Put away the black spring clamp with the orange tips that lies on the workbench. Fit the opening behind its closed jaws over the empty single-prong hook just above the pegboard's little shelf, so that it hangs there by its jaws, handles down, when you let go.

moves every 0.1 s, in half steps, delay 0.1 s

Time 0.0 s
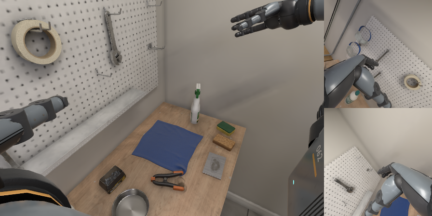C537 R554528390410540516523512597096t517487622i529606624m506607625r482607621e653561387 L456529287474525593594487530096t517513622i529394624m506393625r482393621e502568180

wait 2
Rr501490501
Rr504458495
Rr505437468
Rr503450449
Rr501478455
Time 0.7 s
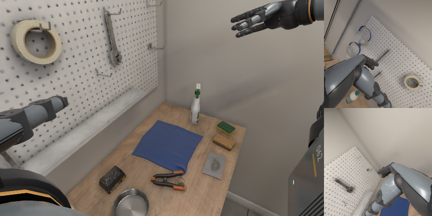C537 R554528390410540516523512597096t517487622i529606624m506607625r487550602e653561387 L456529287474525593594487530096t517513622i529394624m506393625r482393621e502568180

hold
Rr500500492
hold
hold
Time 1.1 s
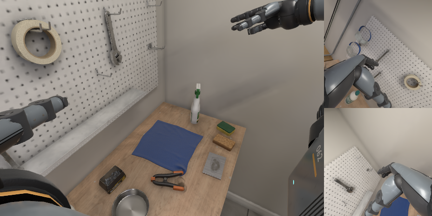C537 R554528390410540516523512597096t517487622i529606624m506607625r487540568e653561387 L456529287474525593594487530096t517513622i529394624m506393625r482393621e502568180

R499502502497500500500
R496506505493500502500
R494508510488500505500
R491512514484502507500e498512506
